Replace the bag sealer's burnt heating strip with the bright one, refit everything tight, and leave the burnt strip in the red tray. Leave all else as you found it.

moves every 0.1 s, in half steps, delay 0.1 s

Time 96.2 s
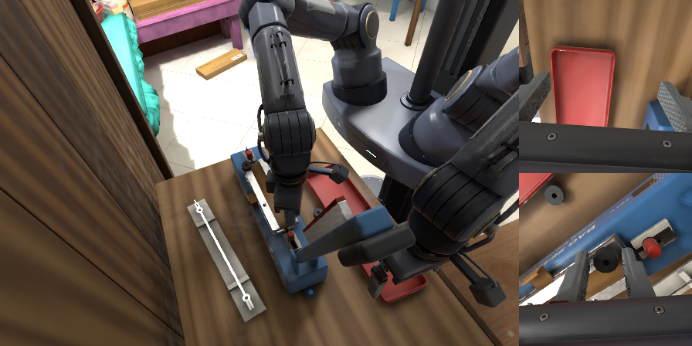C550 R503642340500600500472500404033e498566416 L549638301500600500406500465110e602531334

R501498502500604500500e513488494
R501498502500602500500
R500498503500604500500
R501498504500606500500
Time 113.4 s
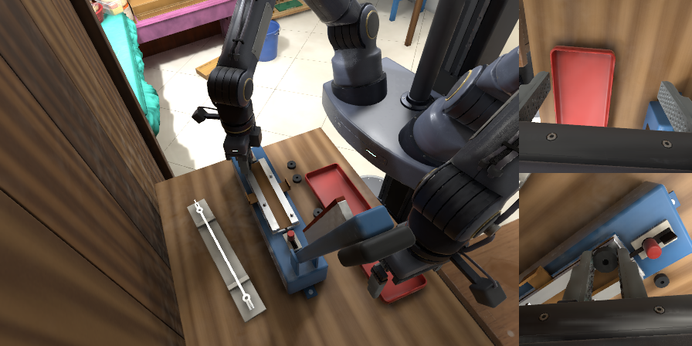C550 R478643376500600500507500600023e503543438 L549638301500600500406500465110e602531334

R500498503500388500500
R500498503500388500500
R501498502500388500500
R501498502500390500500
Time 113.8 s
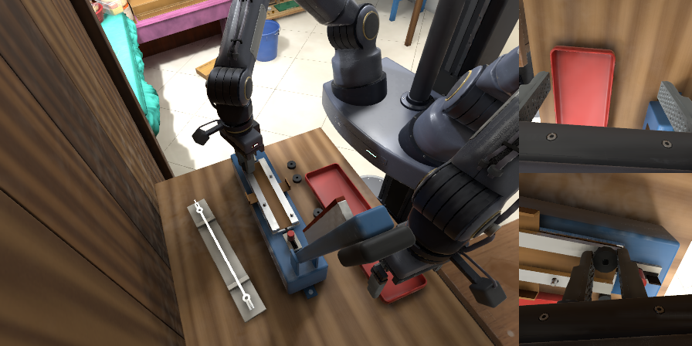C550 R478643376500600501431500572023e498547442 L549638301500600500406500465110e602531334

R501498502500388500500e472522517
R501498502500390500500
R501498502499390498500
R501498502499388498500
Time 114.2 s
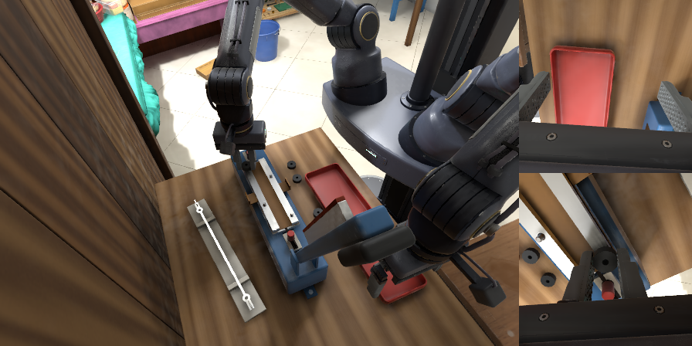C550 R477643376500600501400500498023e492551445 L548638301500600500406500465110e602531334

R501498502500390500500
R501498502500390500500
R501498502499390498500e477528513
R501498502499390498500
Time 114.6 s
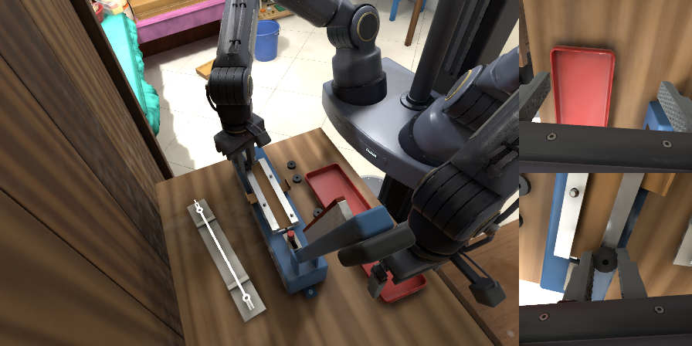C550 R477643376499600501435500424023e488555448 L549638301500600500406500465110e602531334

R501498502499388498500
R501498502500388500500
R501498502500396500510
R501498502500430500500
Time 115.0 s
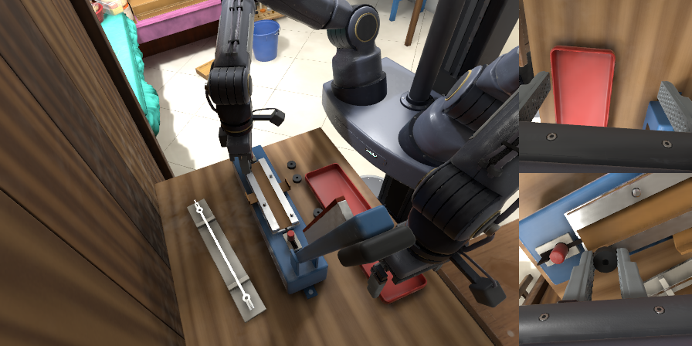C550 R477643376500600500512500401023e484560450 L549638301500600500406500465110e602531334

R503498503500470500500
R503500503500492500500
hold
hold
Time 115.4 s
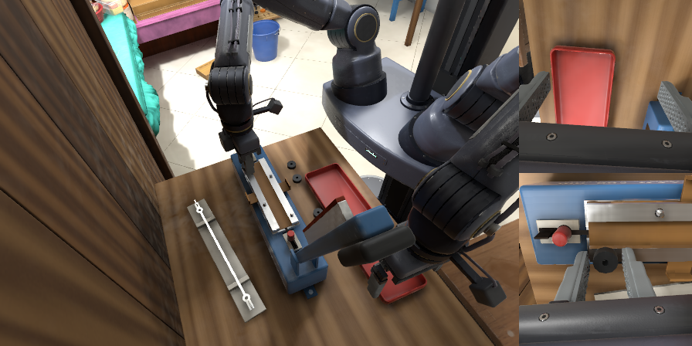C550 R478643376500600500543500410033e483562451 L549638301500600500406500465110e602531334

R500498503
Re496508501
hold
hold
hold
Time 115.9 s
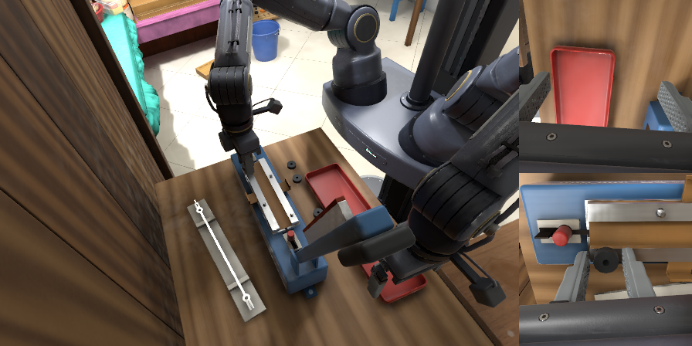C550 R477643376500600500543500410033e483563451 L549638301500600500406500465110e602532335

R501498502500546500500
R501500502500592500500
R501498502500610500500
R501498502500610500500
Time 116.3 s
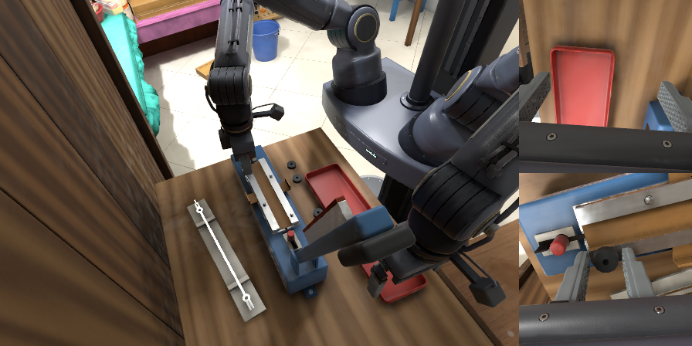C550 R477643376500600500511500401033e484560450 L549638301500600500406500465110e602532335

R501498502500610500500e515480490
R501500502500612500500
R503500503500612500500
R501498502501610502500
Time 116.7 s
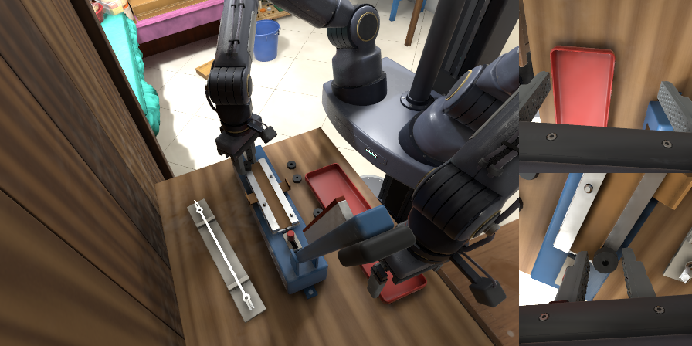C550 R477643376500600500434500425033e488555448 L548638301500600500406500465110e602531334

R501498502501610502500e518484487
R500498503500612500500
R501498504500612500500
R501498502500608500500
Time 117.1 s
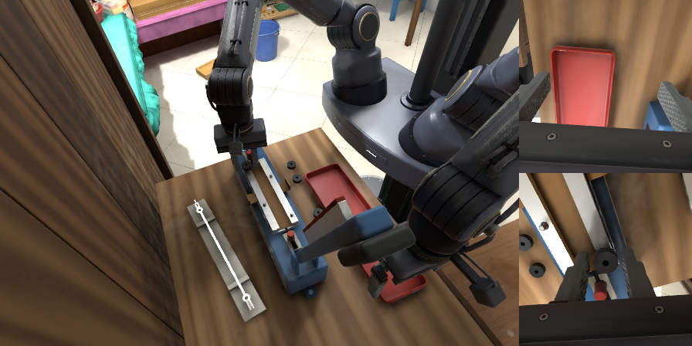C550 R477643376500600501400500500033e492551445 L549638301500600500406500465110e602531334

R501500502500608500500
R500498503498610501500
R501498502500610500500e519486486
R501500502500610500500
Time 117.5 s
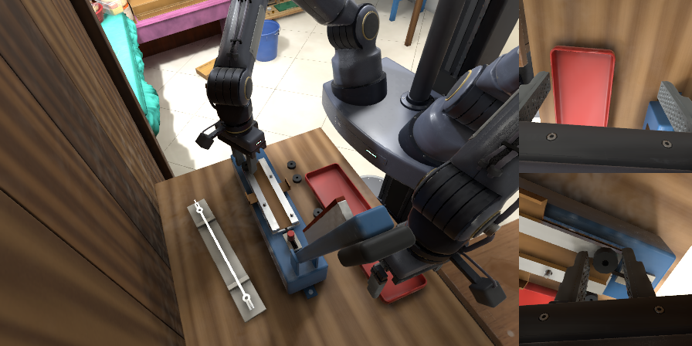C550 R477643376500600500432500574033e498546442 L549638301500600500406500465110e602531334

R501500502500612500500
R503498503500612500500
R501498502500610500500
R500498503500610500500
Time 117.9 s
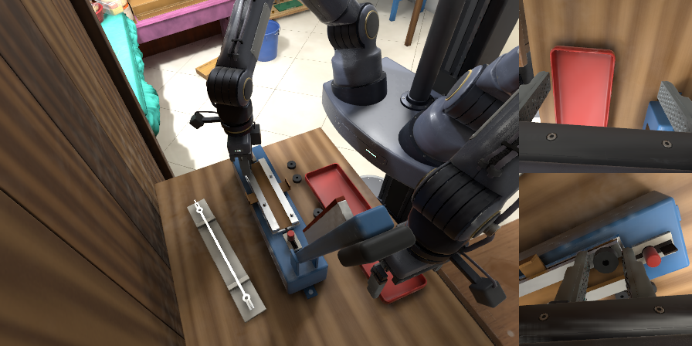C550 R478643376500600500498500600033e503543438 L549638301500600500406500465110e602531334

R500498503500608500500e521492484
R501498502500612500500
R501500502500610500500
R501500502501602502479
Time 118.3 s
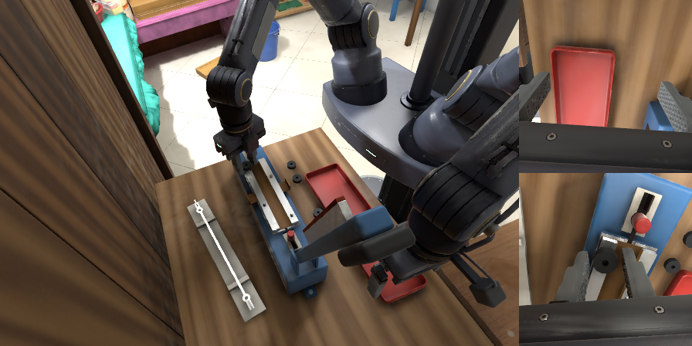C550 R477643376501600500573500568033e508541434 L549638301500600500406500465110e602531334

R500500503501568502500
R500498503500522500500
R501498504500462500500
R501498504500414500500
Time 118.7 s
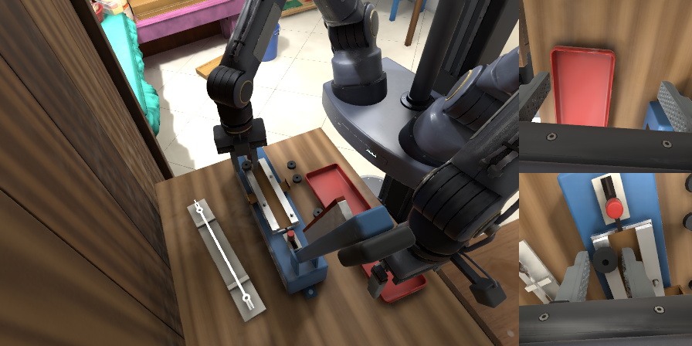C550 R477643376500600500599500515026e512540430 L549638301500600500406500465110e602531334

R501498504499394498500e467510526
R501498504499390498500
R500498503500390500500
R500498503500390500500
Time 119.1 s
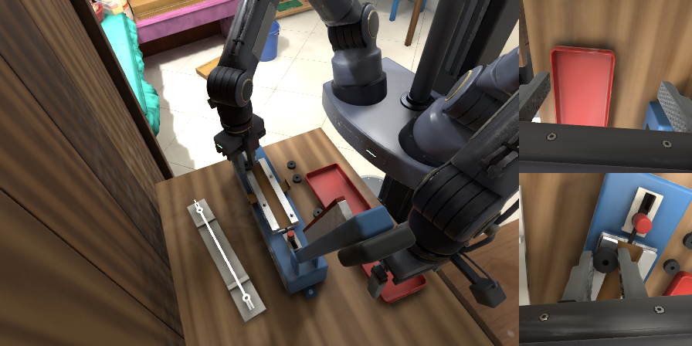C550 R478643376500600500564500577024e507542435 L549638301500600500406500465110e602531334

R500498503500388500500
R500498503500390500500
R500498503500388500500e469518519
R500498503500388500500
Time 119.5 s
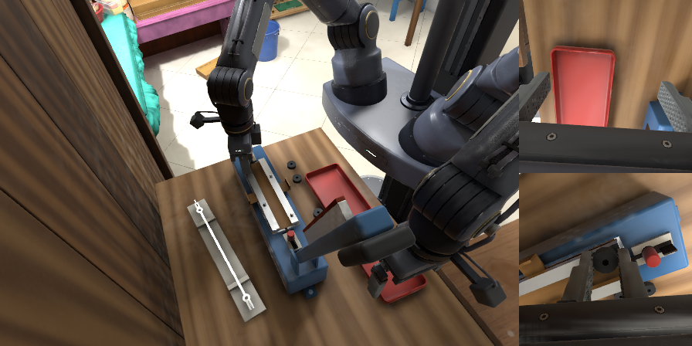C550 R478643376500600500487500599024e502544439 L549638301500600500406500465110e602531334

R500498503500390500500
R501498502500390500500
R501498502500390500500
R501498502500390500500
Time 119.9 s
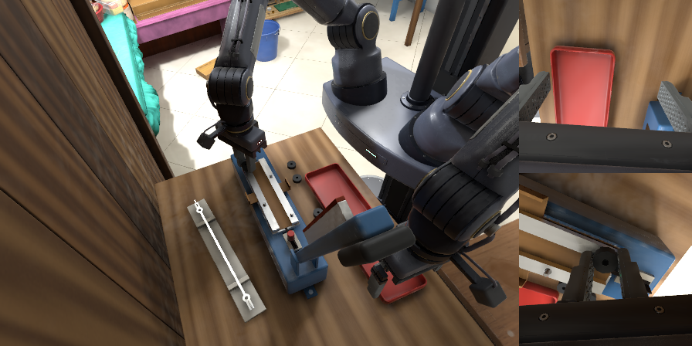C550 R478643376500600500417500556024e496548443 L549638301500600500406500465110e602531334

R501498502500388500500e474526515
R501498502500390500500
R501498502500390500500
R501498502500388500500
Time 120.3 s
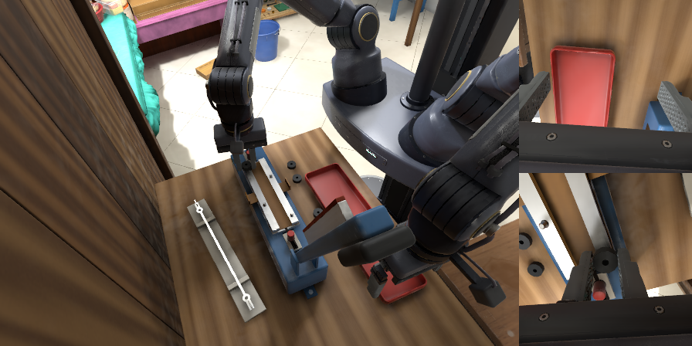C550 R477643376500600500401500487024e491552446 L549638301500600500406500465110e602532335

R501498502500390500500
R501498502500390500500
R501498502500390500500e477528510
R501498502500390500500
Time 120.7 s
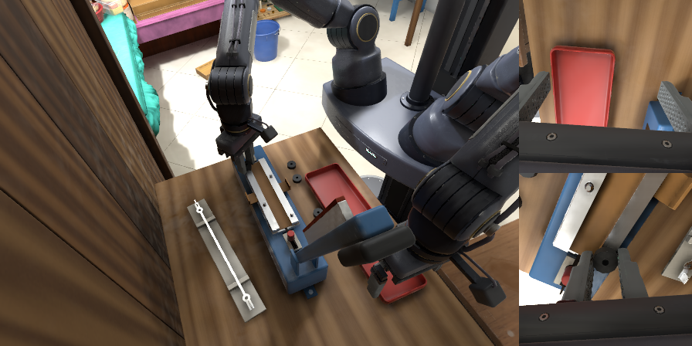C550 R477643376499600500452500412024e487556449 L549638301500600500406500465110e602532335

R501498502500390500500
R503498503500394500510
R503498503500430500509
R503498503500480500500
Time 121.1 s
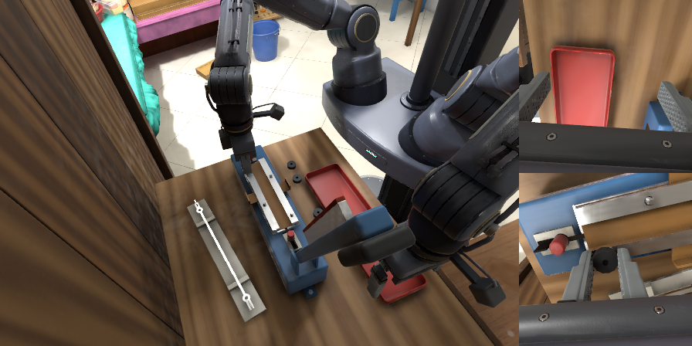C550 R477643376500600499531500405024e483562451 L549638301500600500406500465110e602531334

R503498503500538500500
R501498502500584500500e509488492
R501498502500604500500
R501500502500608500500
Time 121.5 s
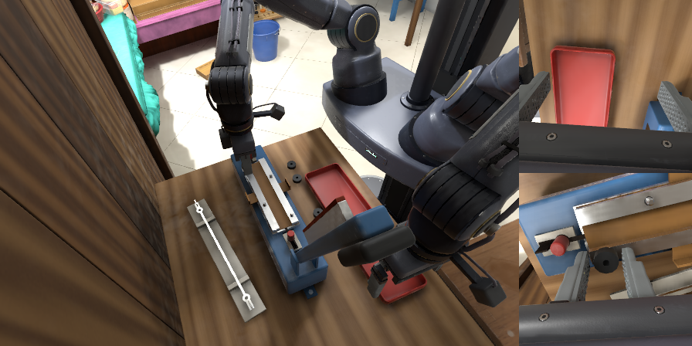C550 R478643376500600500511500401033e484560451 L549638301500600500406500465110e602531334

R500498503500610500500
R501498502500608500500
R501498502500608500500e515484487
R500498503500608500500
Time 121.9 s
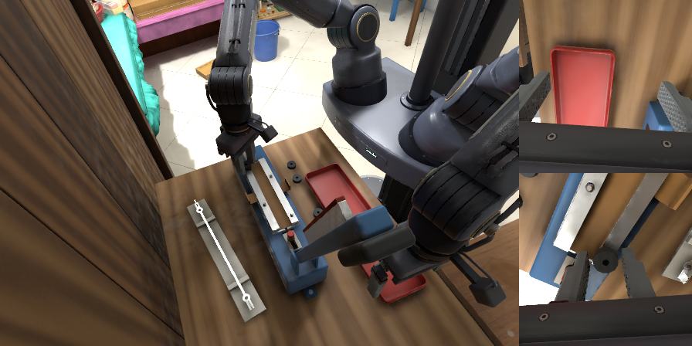C550 R478643376500600500435500424033e488555448 L549638301500600500406500465110e602531334

R500500503500608500500
R501498502500608500500
R501498502500608500500
R501498502500610500500
